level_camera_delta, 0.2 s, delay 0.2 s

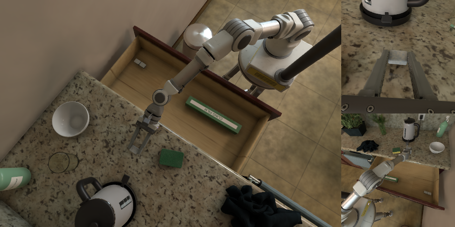R -146 807 52, -47 45 -76, -85 0 52, 35. Camera 1758, 0 97 24, 100 0 0

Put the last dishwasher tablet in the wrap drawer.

R496477586505534496494
